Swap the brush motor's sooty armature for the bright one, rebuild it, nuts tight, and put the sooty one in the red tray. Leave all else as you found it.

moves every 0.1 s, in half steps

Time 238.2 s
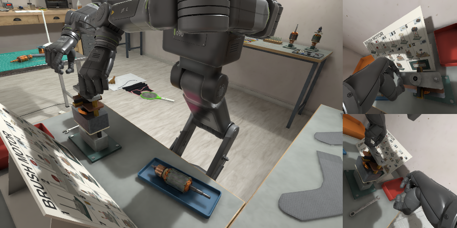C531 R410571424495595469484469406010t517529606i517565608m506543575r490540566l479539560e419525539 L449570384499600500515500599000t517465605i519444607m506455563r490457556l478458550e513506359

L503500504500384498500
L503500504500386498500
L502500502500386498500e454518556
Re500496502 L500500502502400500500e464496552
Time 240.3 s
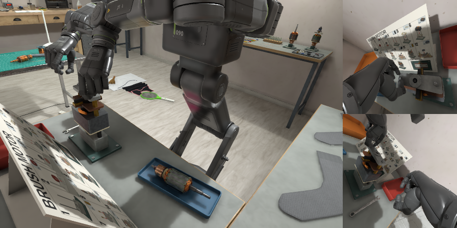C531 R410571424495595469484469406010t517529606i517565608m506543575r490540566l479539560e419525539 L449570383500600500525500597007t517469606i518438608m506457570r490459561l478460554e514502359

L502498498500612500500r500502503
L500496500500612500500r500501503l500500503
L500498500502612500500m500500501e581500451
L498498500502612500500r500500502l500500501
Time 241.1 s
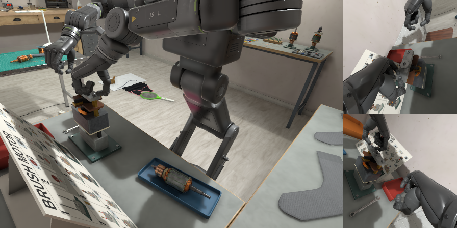C531 R410571424495595469484469406010t517529606i517565608m506543575r490540566l479539560e419525539 L448570384501600500599499490007t517469606i518437608m506457574r490460566l479461559e539502344

L498496500500574502500
L500496500500572502500e497564494
L500498502500580500500e486600500
L502500502500590500500e468612513
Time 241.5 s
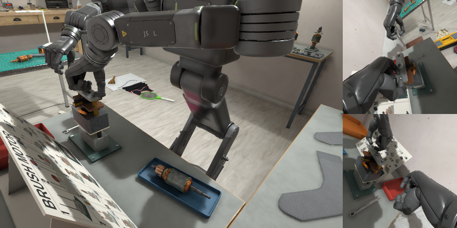C531 R410571424495595469484469406010t517529606i517565608m506543575r490540566l479539560e419525539 L447569384500600500582500443007t517469607i518437608m506457574r490460566l479461559e539513343

L504500501500600500500
L502500502500608502500
L503498504500612502500
L505498505500614500500e403494562
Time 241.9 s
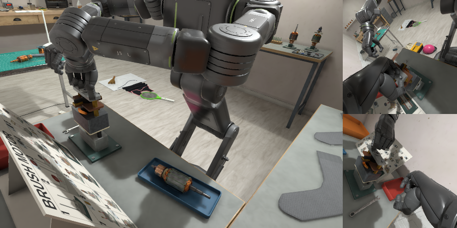C531 R410571424495595470484469406010t517529606i517565608m506543575r490540566l479539560e419525539 L447570384500600500535500406007t517469607i518437608m506457574r490460566l479461559e526525350

L505498505500590500500
L504500501498550500500e456480531
hold
L505500495498502500500
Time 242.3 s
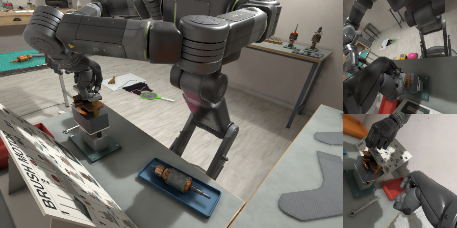C531 R410571424495595469484469406010t517529606i517565608m506543575r490540566l479539560e419525539 L447570385500600500486500401007t517469607i518437608m506457574r490460566l479461559e516522356

hold
hold
hold
L502500502
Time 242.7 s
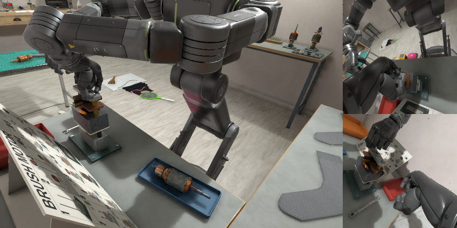C531 R410571424495595469484469406010t517529606i517565608m506543575r490540566l479539560e419525539 L448570385500600500485500401007t517469606i518437607m506457574r490460566l479461559e516522356

Li499500501
Lt500495500i500504501
hold
Li500505500
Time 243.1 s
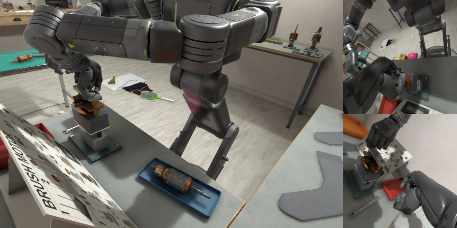C531 R410571424495595469484469406010t517529606i517565608m506543575r490540566l479539560e419525539 L448570385500600500485500401003t517466607i518440608m506457574r490460566l479461559e516522356

Lt500502500i500501500
Lt501499498i501503498m500500499r500500499l500500499
Lt501496497i501505497m500500497r500500497l500500498
Lt501494497l501500497
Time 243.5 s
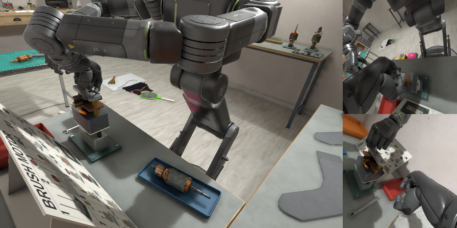C531 R410571424495595470484469406010t517529606i517565608m506543575r490540566l479539560e419525539 L448570385500600500485500401000t518465605i519444606m506457571r490460564l479461558e516522356

Lt500498499i500501500m500500497r500500497
Lt500498500i500501500m500500497r500500497l501500497
Lm500500497r500500497
Lm500500497r500500497l500500498
Lt500497499i500502500m500500497r500499498l500499498
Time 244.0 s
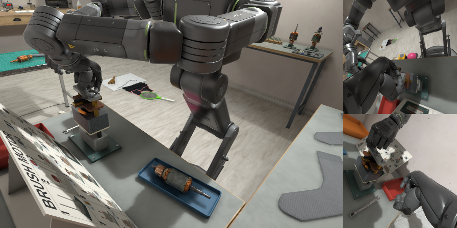C531 R410571424495595469484469406010t517529606i517565608m506543575r490540566l479539560e419525539 L448570385500600500485500401000t518465606i519444607m507457568r490460560l479461555e516522356

L502500500500478500500t501496498i501503499m500500497r500499498
L502500498500438500500t501495498i501504499m500500497r500499498l500499498
L503500495500404500500t501494497i501504498m500499498
L503500495500388500500m500499498r499499498e590494443
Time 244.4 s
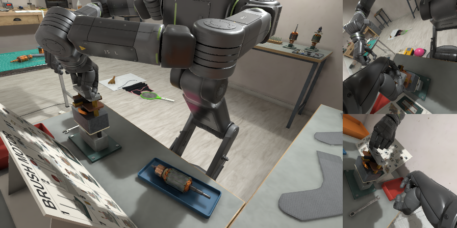C531 R410571424495595469484469406010t517529606i517565608m506543575r490540566l479539560e419525539 L447570385501600500511500401000t518465606i519444607m507457565r491459558l479460553e525523350

L504500497500390502500t501494497i501505497l500499499
L502498498500396502500t501493497i501506497m500499499r499499499e571456462
L504498497500404502500t501493498r500499499
L502498498500412502500l500499499
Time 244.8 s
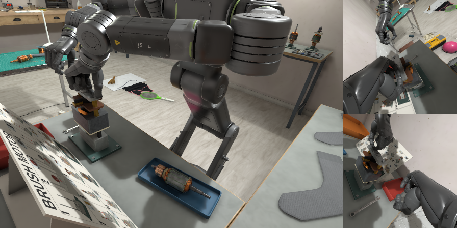C531 R411571424495595470484469406010t517529606i517565608m506543575r490540566l479539560e419525539 L448570384500600500578500438000t517464605i520445607m507455563r490458557l478459552e538516343

L502500500500416500500
Re500498500 L504500499500420500500r500499499e506474499
L504500499500418500500t502493497
L504500499500414500500
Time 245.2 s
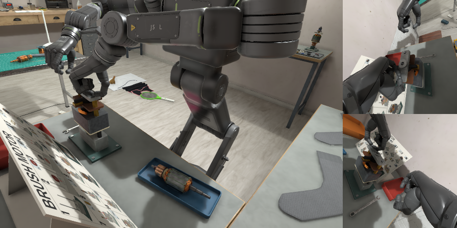C531 R410571424495595469484469406010t517529606i517565608m506543575r490540566l479539560e419525539 L448570384500600500599500488000t517464605i520445607m507455563r490457556l478458551e540510342

L504500499500406500500
L504500499498396500500
L504500499498390500500
L504500499498384498500e412504548
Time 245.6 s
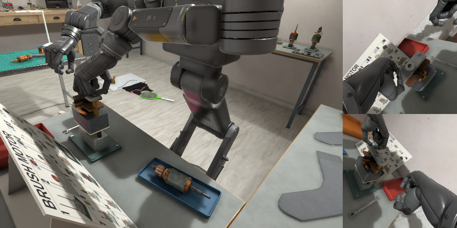C531 R410571424495595469484469406010t517529606i517565608m506543575r490540566l479539560e419525539 L448570383499600500586500551000t517464605i520445607m507455563r490457556l478458551e532511346

L504500499500384498500
L504500499500384498500e411510563
L504500501500384498500e417494566
L504500501499384496500e421458577
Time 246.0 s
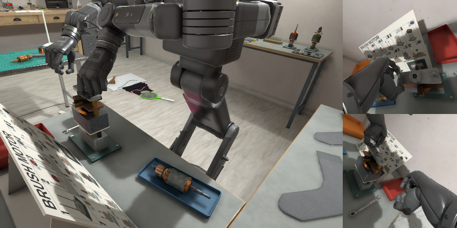C531 R410571424495595469484469406010t517529606i517565608m506543575r490540566l479539560e419525539 L449570384499600501526499597000t517464605i520445606m507455563r490457556l478458551e516511357

L504498501498386498500
L504498501498386498500
L504500501500384498500e451518558
Re500494500 L504500501502386498500e455494560
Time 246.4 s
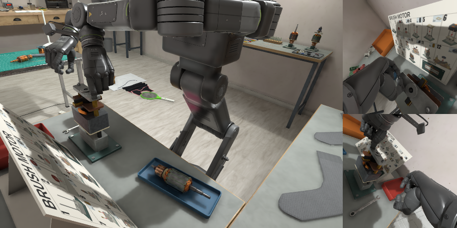C531 R410571424495595469484469406010t517529606i517565608m506543575r490540566l479539560e419525539 L449570384499600499452500588000t517464605i520445607m507455563r490457556l478458551e504510369

L502500502502414498500e467482550
L502500502502454498500t503493498
hold
L504500499
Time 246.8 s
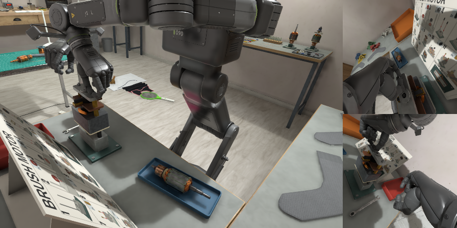C531 R410571424495595469484469406010t517529606i517565608m506543575r490540566l479539560e419524539 L449570385499600499422500563000t517464605i520444607m507455563r490457556l478458551e500507374

hold
L504498499t502495498i500505498
L504496499t500499499i500501499
L504494499t500501500i500499500
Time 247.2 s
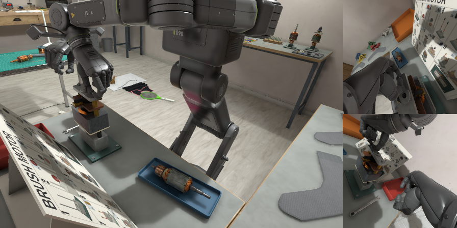C531 R410571424495595469484469406010t517529606i517565608m506543575r490540566l479539560e419524539 L449570385500600499422500563000t517464606i519444607m507455563r490457556l478458551e500507374

Lt500501500
L504496499500510500500t500502500i500498499
L504498499500546500500t500503500i500497500e510500484
L504498497502584500500t500504501i500497500e525504464
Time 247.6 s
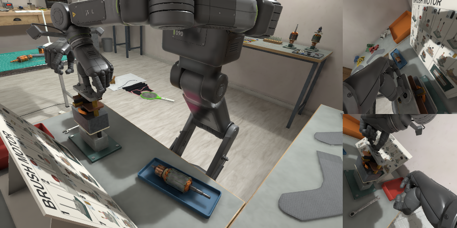C531 R410571424495595469484469406010t517529606i517565608m506543575r490540566l479539560e419524539 L449569384500600499425500566003t517466606i519442607m507455563r490457556l478458551e501507373

L504498497502606500500t500502500i500497500m500500501r500500501l500500501
L503496495500612500500i499497500m500501505r500502504l500502504
L502496498498612500500i499498501m500500506r500503505l500501503e549460452
L502498498500612500500i499498501m500500506r500502506l500501504
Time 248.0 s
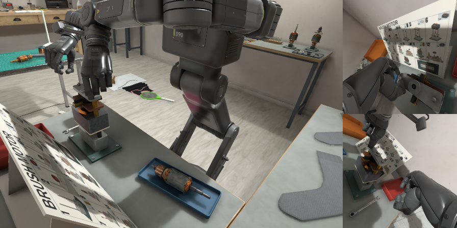C531 R410571424495595469484469406010t517529606i517565608m506543575r490540566l479539560e419525539 L449569383500600500495500600007t517469606i519438607m507456567r490459559l478459554e510504363

L500498500500614500500t500500501m500500506
L502500498500614500500l501502504
L502498498500612500500m500501504r500500502
L500498498502610500500r500500502l501501503
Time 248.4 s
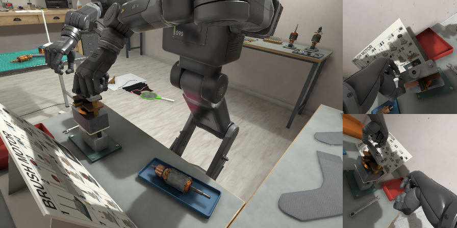C531 R410571424495595469484469406010t517529606i517565608m506543575r490540566l479539560e419524539 L449569383500600499566500575008t517469607i518437608m507456573r490460563l478461558e524501352

L500498500502612500500r500500502e580504453
L500498500502610502500r500500502
L500498500502598502500
L498498500502586502500
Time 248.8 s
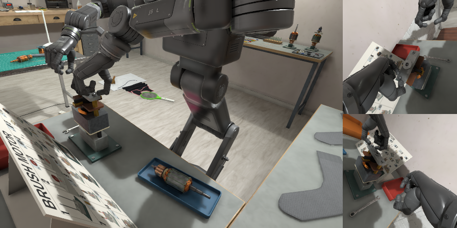C531 R410571424495595469484469406010t517529606i517565608m506543575r490540566l479539560e419524539 L448569384500600500598500520007t517469607i518437608m507457574r490460565l479461559e537502344

L498498500502580502500
L498498500500576502500
L500496500500574502500
L500498500500576500500e491570497
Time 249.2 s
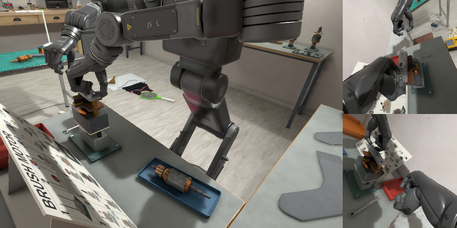C531 R410571424495595469484469406010t517529606i517565608m506543575r490540566l479539560e419524539 L448569384500600500592500462007t517469607i518437608m507457574r490460566l479461559e540506343

L502498502500586500500e477606506
L502500502500594500500e460600518
L504500501500602502500
L503498504500608502500
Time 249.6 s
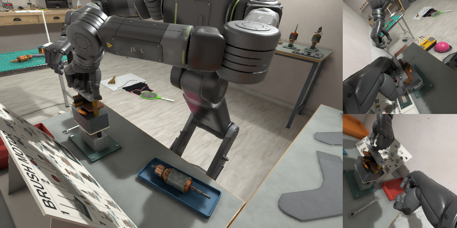C531 R410571424495595470484469406010t517529606i517565608m506543575r490540566l479539560e419524539 L447569384500600500554500416007t517469607i518437608m507457574r490460566l479461559e533523346

L503498506500614500500
L505498505500612500500e403488564
L505500503500576500500
L504502499
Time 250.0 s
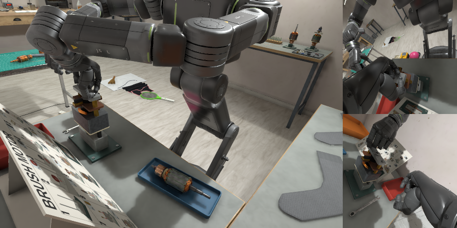C531 R410571424495595470484469406010t517529606i517565608m506543575r490540566l479539560e419524539 L447570385500600501493501400007t517469607i518437608m507457574r490460566l479461559e517523356

L506502497498508500500
hold
hold
Lt501501500
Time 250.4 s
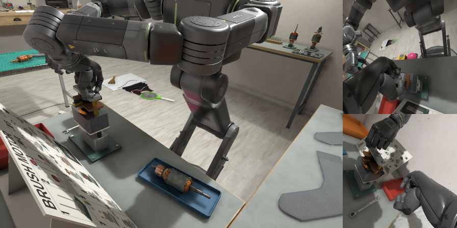C531 R410571424495595470484469406010t517529606i517565608m506543575r490540566l479539560e419524539 L448570385500600501485501401007t517469606i518437608m507457574r490460566l479461559e516523356

hold
Lt500496500i500505500
hold
hold
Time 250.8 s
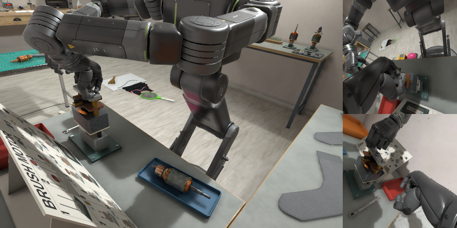C531 R410571424495595469484469406010t517529606i517565608m506543575r490540566l479539560e419524539 L448570385500600500485500401003t517467606i518440607m507457574r490460566l479461559e516523356

Lt500501500i500499500
Lt500499498i500502499m500500499r500500499l500500499
Lt501496497i501504497m500500497r500500497l500500497
Lt501494497i501506497l501500497
Lm500500497r500500497
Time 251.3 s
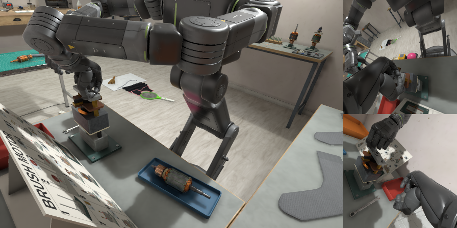C531 R410571424495595470484469406010t517529606i517565608m506543575r490540566l479539560e419524539 L448570385500600500485500401000t518465605i519444606m507457571r490460563l479461557e516523356

Lt501494498i501505499m500500497r500500497l501499498
Lt501494498m500500497l500500498
L502498502500480500500t501493498i501505499m500500497r500500497l500500498
L502498500500440500500i501506497m500500497r500500497l500500498e549500462
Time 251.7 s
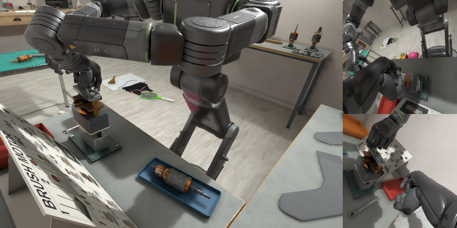C531 R410571424495595469484469406010t517529606i517565608m506543575r490540566l479539560e419524539 L447570385501600500493500400000t518465606i519445607m507456568r490460560l479461554e517523356

L502500498500406500500m500500497l500499498
L504500497500390502500t501492497i501505498m500500497r500499498l500499498
L504500497500390502500e582482453
Re502506500 L502498498500396502500m500499498r500499499l500499499e569458463
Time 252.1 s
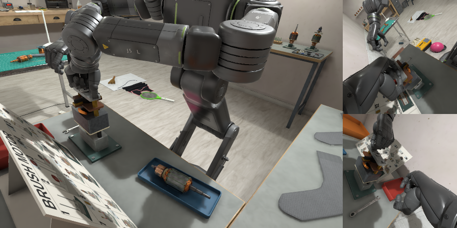C531 R411571424495595469484469406010t517529606i517565608m506543575r490540566l479539560e419524539 L448570384500600500560500420000t517464606i520444607m507456564r491459558l479460552e533522346

L502500498500402500500
L502500500500412502500m500499498r499499499l500499499e536442484
L504500499500418500500
L504500499500420500500e510480498
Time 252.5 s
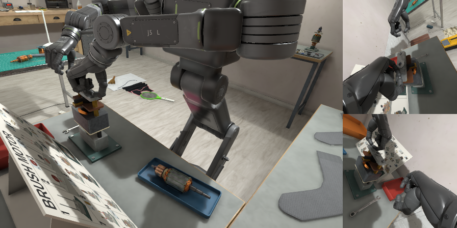C531 R410571424495595469484469406010t517529606i517565608m506543575r490540566l479539560e419526539 L448570384500600500594500467000t517464606i520444607m507455562r490459557l478458551e540511342

L504500499500418500500r500499499
L504500497500414500500
L504502497500406500500
L504500499498398500500
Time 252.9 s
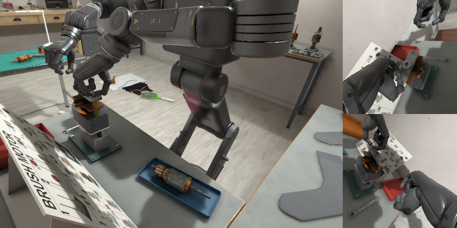C531 R410571424495595470484469406010t517529606i517565608m506543575r490540566l479539560e419525539 L448570383500600501599500517000t517464606i520444607m507455562r490458556l478458551e538510343

L504500499498390500500e427496536
L504500499498386498500
L504500499498384498500
L504500499498384498500e410516561
